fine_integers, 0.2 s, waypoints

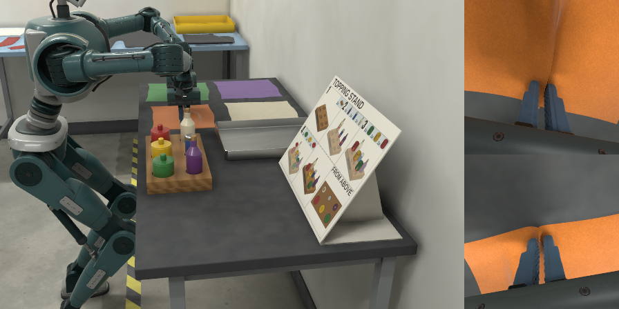R 394 -58 813, 0 1 -100, -100 0 0, 8. L 401 142 813, 1 1 -100, -100 -1 -1, 9. Base. Camera 285 -1724 1448, 15 90 -41, 99 -16 1
39415,-5821,81321,-22148,22210,76,782,40095,14243,81319,-22218,22073,30,935,0,0,0

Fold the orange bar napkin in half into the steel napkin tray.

39346,-5877,81023,-22211,22278,93,280,40041,14321,81019,-22269,22125,178,437,-2,22,0
